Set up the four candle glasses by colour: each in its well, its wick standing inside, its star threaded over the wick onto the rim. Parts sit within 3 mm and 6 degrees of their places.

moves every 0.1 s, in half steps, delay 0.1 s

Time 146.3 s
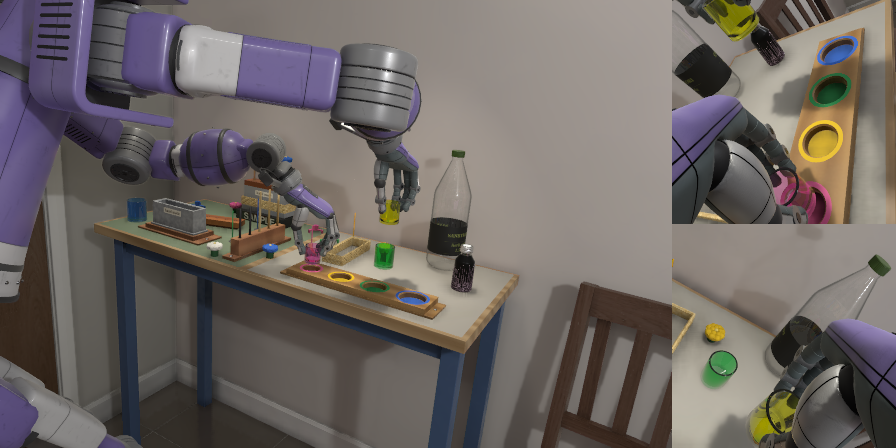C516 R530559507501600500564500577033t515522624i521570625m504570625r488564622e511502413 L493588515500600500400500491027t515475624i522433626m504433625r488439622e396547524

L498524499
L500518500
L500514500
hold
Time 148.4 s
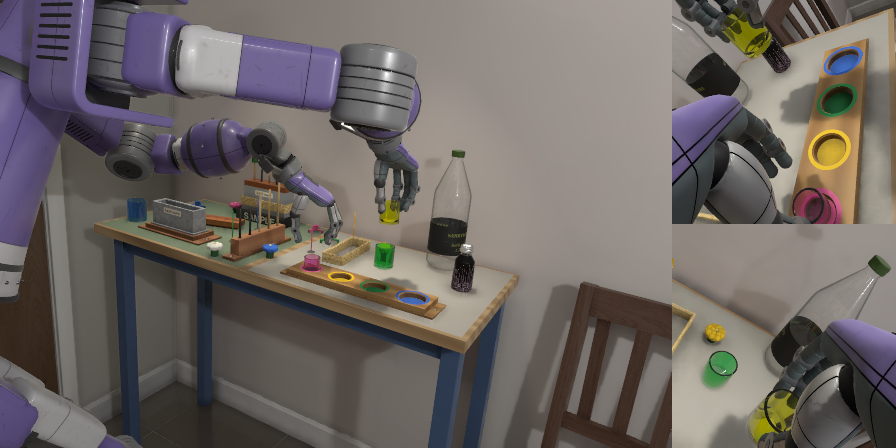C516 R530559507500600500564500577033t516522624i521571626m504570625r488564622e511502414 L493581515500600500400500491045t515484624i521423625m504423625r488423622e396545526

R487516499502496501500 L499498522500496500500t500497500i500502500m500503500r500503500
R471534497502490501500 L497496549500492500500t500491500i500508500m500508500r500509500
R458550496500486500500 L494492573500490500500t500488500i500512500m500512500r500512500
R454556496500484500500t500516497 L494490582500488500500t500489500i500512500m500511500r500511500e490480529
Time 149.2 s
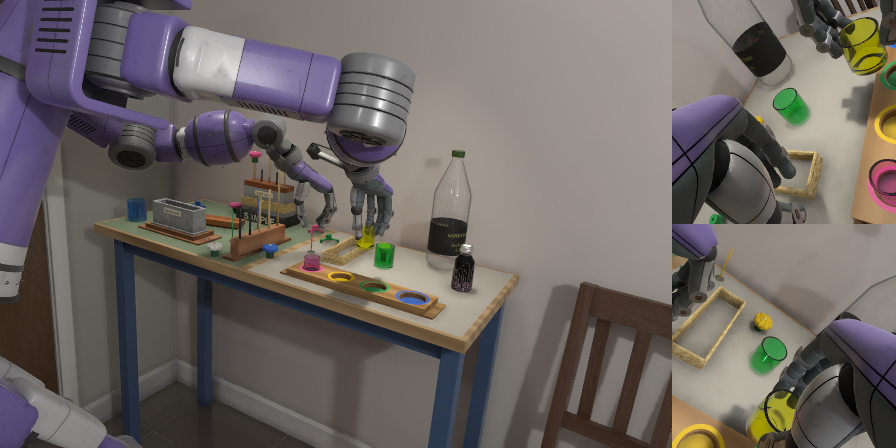C516 R518574507500600500552499585033t516522625i521571626m504570625r488564622e511506413 L492578537500600500402500479023t515472624i521434625m504434625r488436622e394540532

R461548496500486500500 L495492571501488498500t500498500i500502500m500502500
R471534497500490500500 L498494552500492500500t500498500i500501500
R484520500500494500500 L500496528t500493498i500503499m500501499
Lt500499500i500501500m500501500
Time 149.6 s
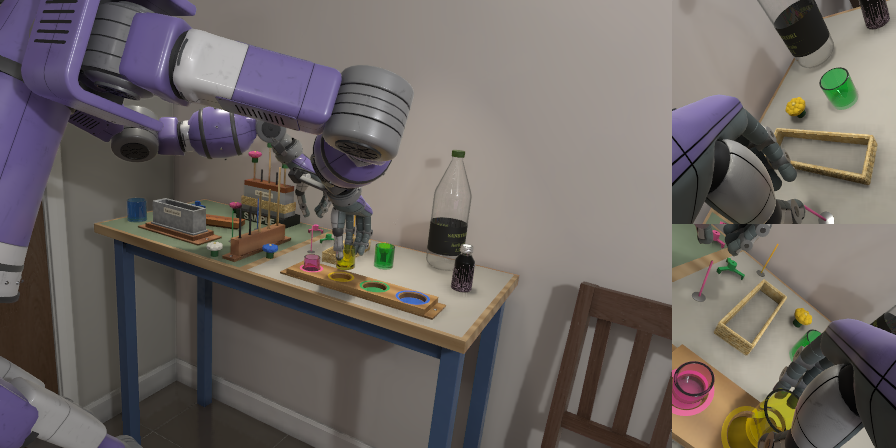C516 R509585506500600500543500590033t516522625i521571626m504570625r488564622e510510414 L491577553500600500404500471016t515469624i521438625m504437625r488437622e395536535

R500500500 Lt500496499i500503499m500502499
L498500499t501492498i500505499m500503499
Lt500503501i500498501m500499501
R500502500 L500504500m500498501
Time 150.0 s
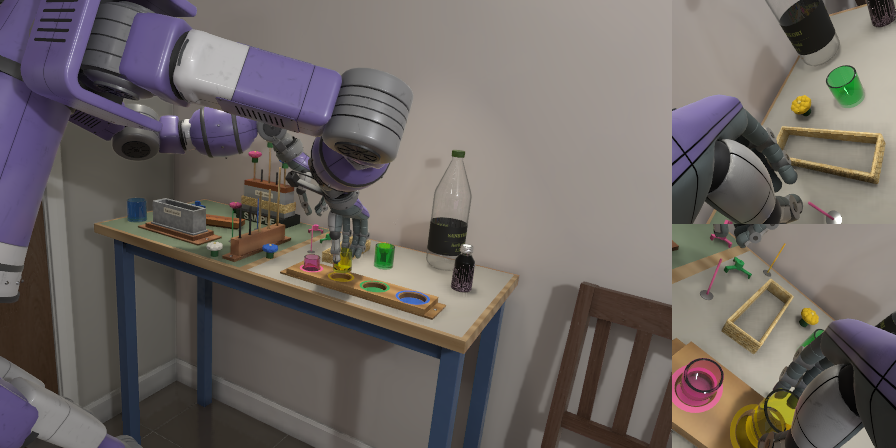C516 R509586506500600500542500591033t516522625i521571626m504570625r488564622e510510414 L491577553500600500404500471005t516461622i521443624m504440624r488437622e395536535

R503512499 L500520500
R503524499 L500538500
R503528499 L500546500
R500526500 L501540498
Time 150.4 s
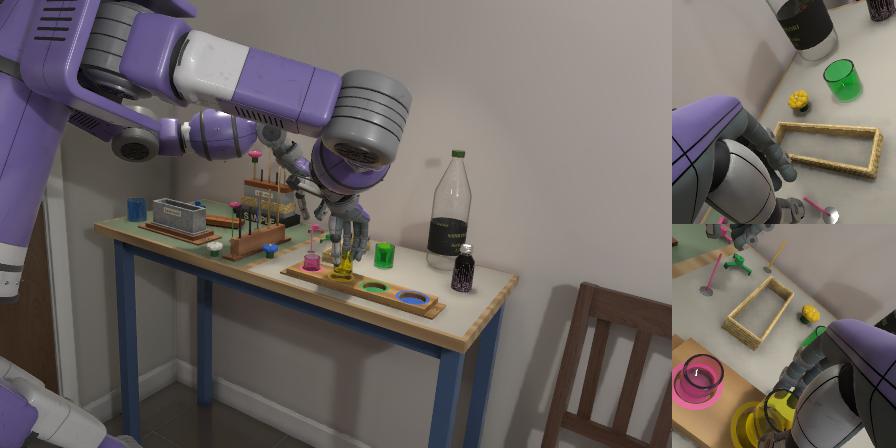C516 R509588506500600500542500591033t516522625i521571626m504570625r488564622e510511415 L491580553500600500404500471016t515469624i521438626m504438625r488437622e395538534

R500518500 L500528500
R500512500 L500518500
hold
R500502500
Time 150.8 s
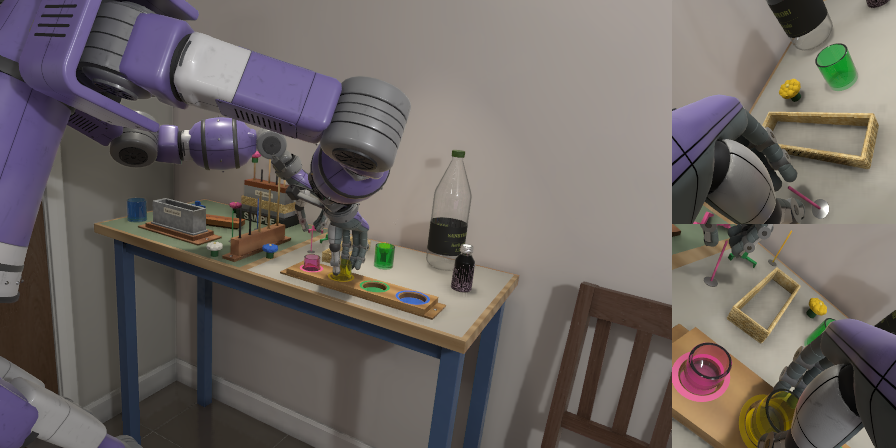C516 R509592506500600500542500591033t516522625i522571626m504570625r488564622e510513416 L491587553500600500404500471016t515469624i521438626m504438625r488437622e395540533

L500500500
hold
Rt499512497i499493498m500495498 Lt500498500i500503500m500502500r500503500
Rt500504499i500498499m500498499 Lt500495500i500506500m500505500r500505500
R500504500t500499500i500501500m500501500r500501500 Li500506500r500505500
Rt500499500i500501500r500502500 Lt500496500i500506500m500505500r500506500
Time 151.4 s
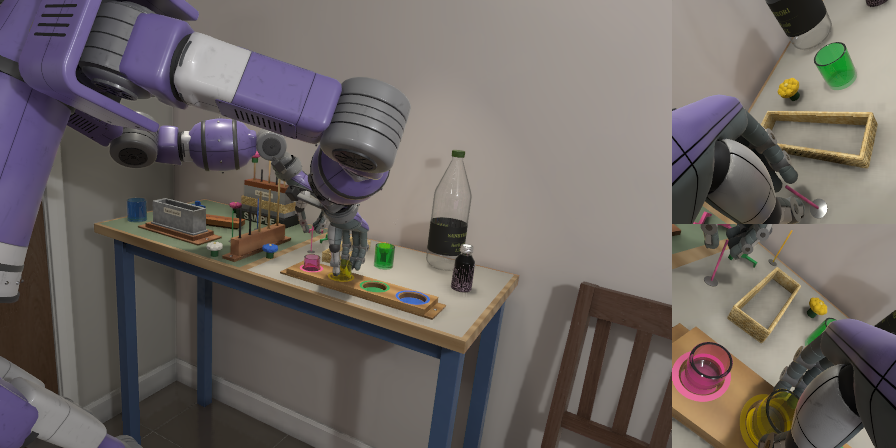C516 R509592506500600500542500591034t515522625i521571625m504570625r488564622e510513416 L491587553500600500404500471012t515467624i521441626m504440625r488440622e395540533

Rt500499500i500502500m500502500r500503500 Lt500496500i500506500m500505500r500506500
Rt500498500i500503500m500503500r500503500 Lt500496500i500505499m500505500r500506500
Rt500495500i500505500m500506500r500507500 Lt500496500i500504499m500505500
Rt500493500i500507500m500507500r500511500 Lt500499499m500500499r500505500
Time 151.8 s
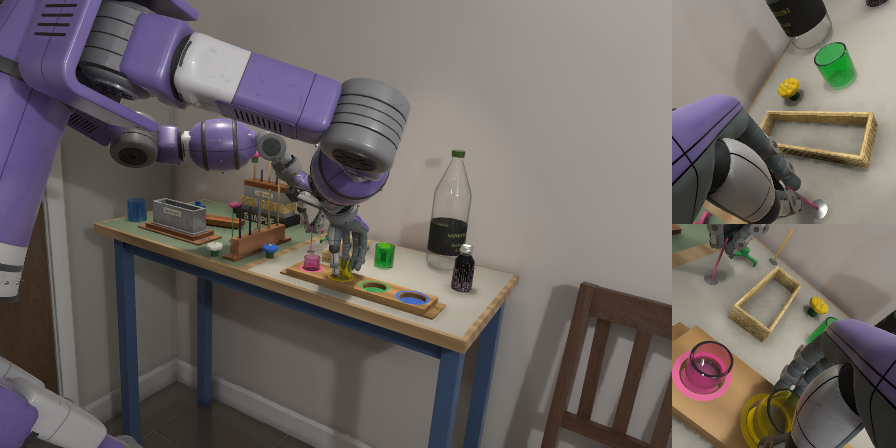C516 R509593506500600500542500591038t516520625i521573625m504572625r488567622e510514416 L491587553500600500404500471000t515462624i521447626m504446625r488447622e395540533

R500496500t500495500i500505500r500511500 L500496500
R500480500t500498500 L500482500m500498500
R502460501 L501464498
R500440500 L508442493
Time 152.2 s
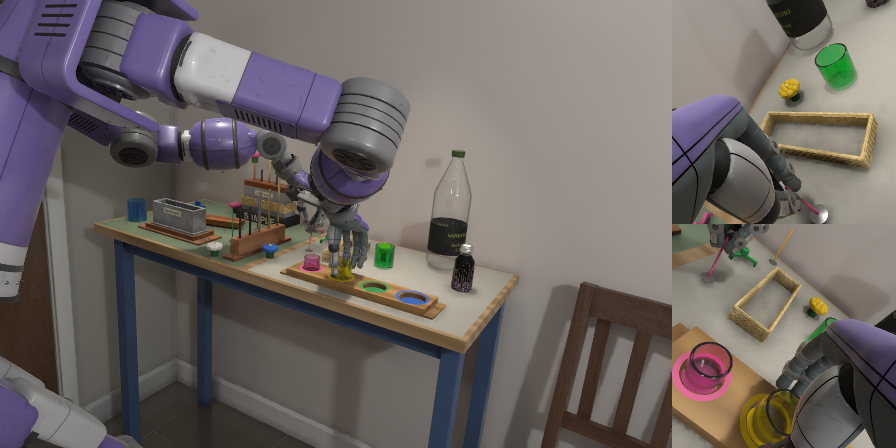C516 R509592506500600500542500591051t515514625i522580625m504579625r488579622e510513415 L491586553500600500404500471000t515462624i521448626m504447624r488452622e395539533

R500432500 L512432491t501499500
R500452500 L510450492
R500482500
hold
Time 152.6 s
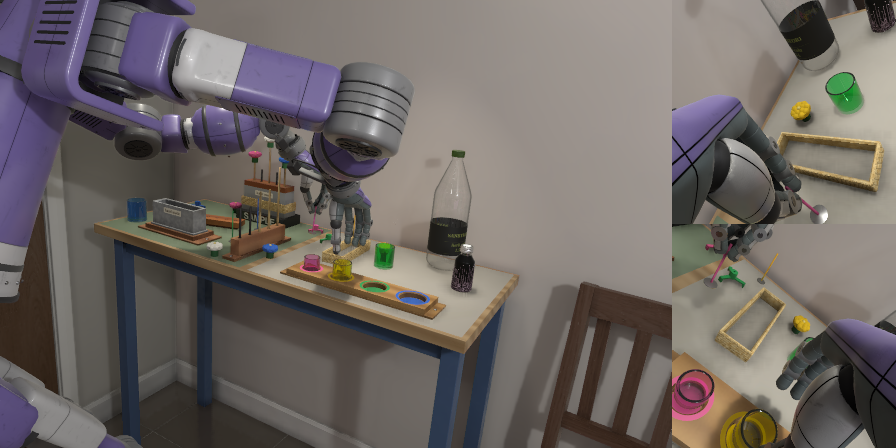C516 R509580506500600500542500591051t515514625i522580625m504579625r488580622e510508412 L493574552500600500404500471000t515463624i521448626m504446625r488452622e396536535

hold
R514500520500502500500t500498500i499502500m500503500r500503500
R530500540500506500500e506498538
R545500558500508500500i500502500
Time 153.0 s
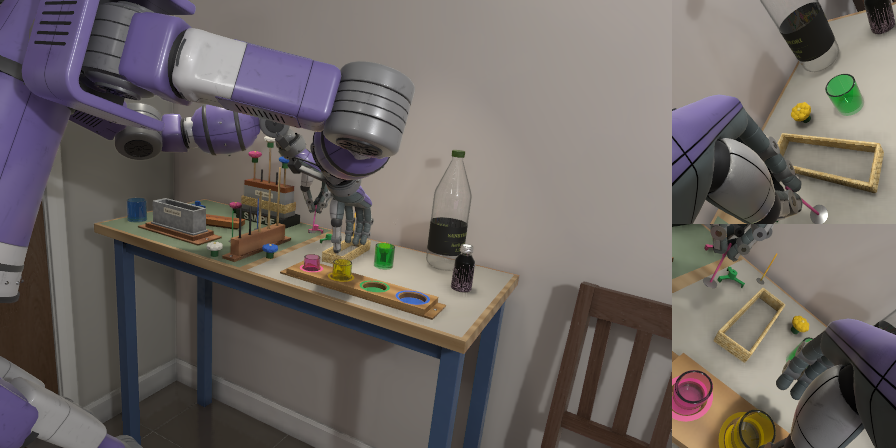C516 R510580507500600500543500590052t515513625i521580625m504580625r488581622e510509414 L493574552500600500404500471000t515463624i521448626m504446625r488452622e396536535

R553500568500510500500
R555500572500510500500
R555498572500510500500
R555500572501510498500
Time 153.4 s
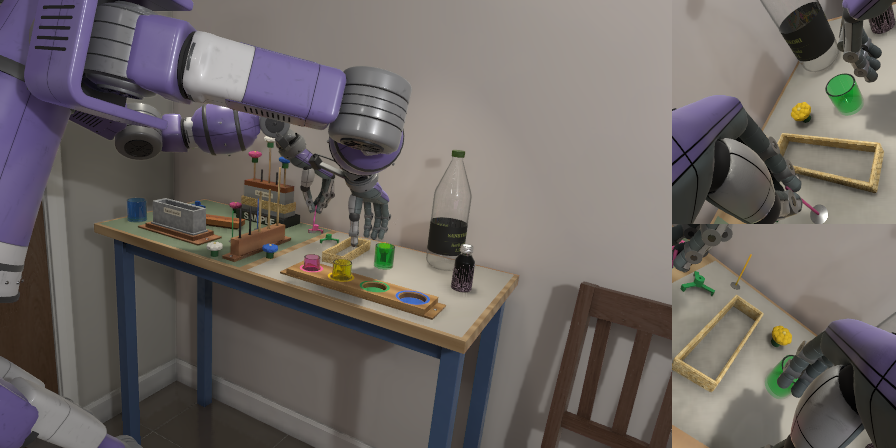C516 R520580520500600500549501587055t515512625i521582625m504582625r488583622e511509427 L493574552500600500404500471000t515463624i521448626m504446625r488452622e396535535

R555500572501510498500
R546500559501510498500
R533498542
R517500522501504498500
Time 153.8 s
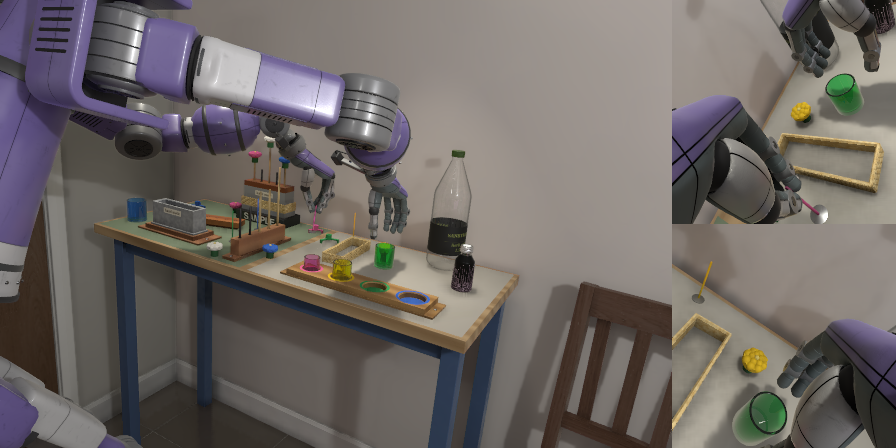C516 R531580534500600499555501584055t515512625i521582625m504582625r488583622e509511442 L493574552500600500404500471000t515463624i521448626m504446625r488452622e396535535

hold
hold
hold
hold
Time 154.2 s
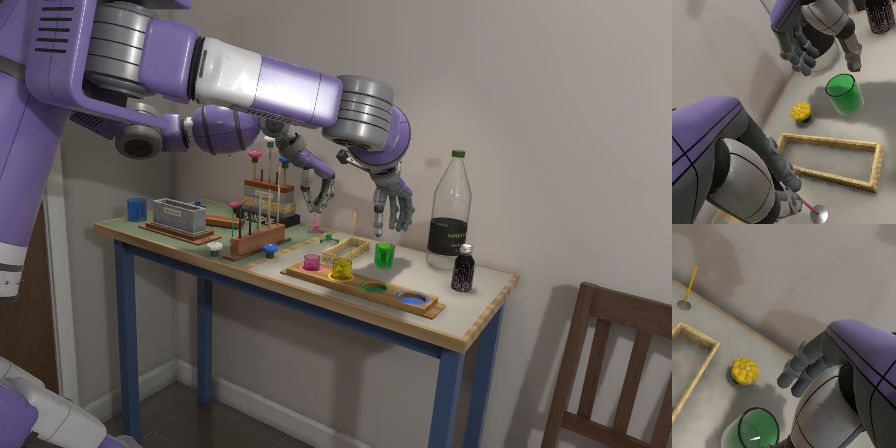C516 R534579537500600500556500583055t515512625i521582625m504582625r488583622e508512445 L493574552500600500404500471000t515463624i521448626m504446625r488452622e396535535

hold
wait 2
R499524497
R499548497
R498556499
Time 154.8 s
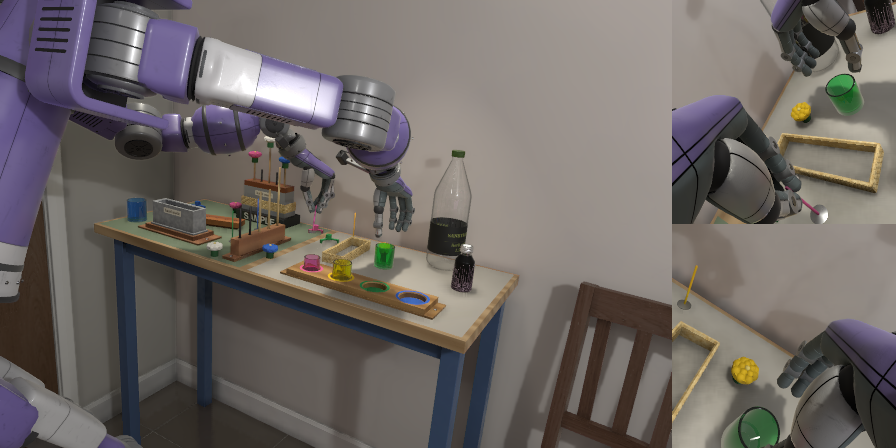C516 R534581537501600500556500583056t515512625i521582625m504582625r488583622e508512445 L493574552500600500404500471000t515463624i521448626m504446625r488452622e396535535

R499544502
R499532502
R500522500
hold
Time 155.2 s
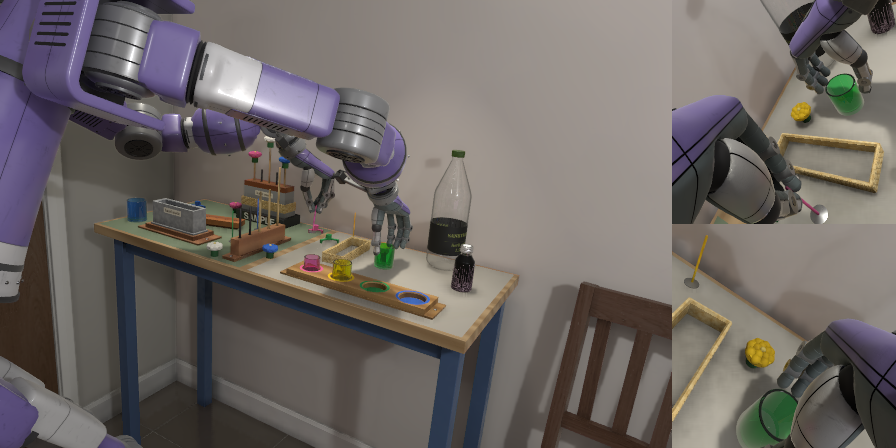C516 R533591537500600500556500583056t515512625i521582625m504582625r488583622e507517447 L493574552500600500404500471000t515463624i521448626m504446625r488452622e396535535

hold
R500500500
hold
Rt500503500i500497500m500497500r500497500
Rt500505500i500495500m500495500r500495500
R500502500i500495500m500495500r500495500
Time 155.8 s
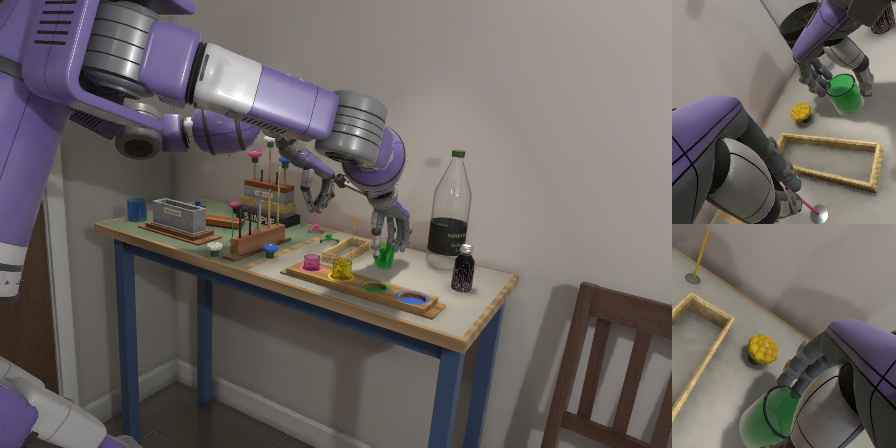C516 R533592537500600500556500583052t515513625i521580625m504580625r488581622e506517447 L493574552500600500404500471000t515463624i521448626m504446625r488452622e396535535

Rt500505500i500495500m500495500r500495500
Rt500504500i500495500m500495500r500495500
Rt500504500i500495500m500495500r500495500
Rt499500500i500499500m500495500r500495500
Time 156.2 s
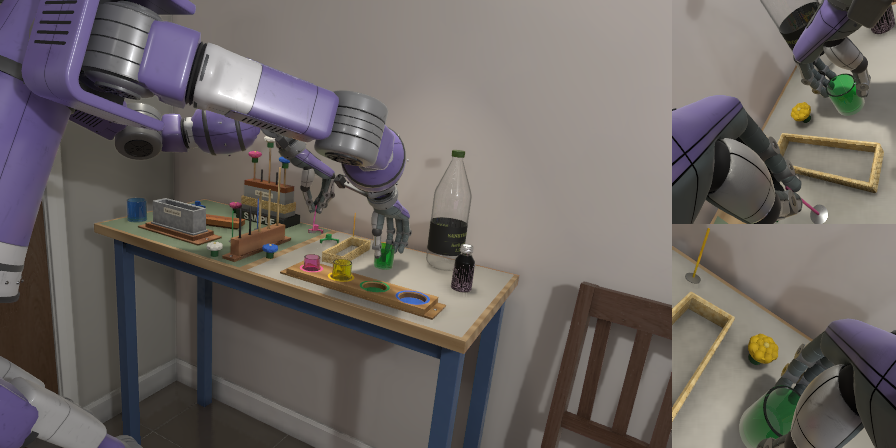C516 R533592537500600500556500583041t515518625i521574626m504573626r488573622e506518447 L493574552500600500404500471000t515463624i521448626m504446625r488452622e396535535

Rt500501500i500499500m500499500r500494500
R500498500t500508498i500496499m500499499
R500482500t501515497i500493499m500498499
R500462500t501517496i499491498m500496498
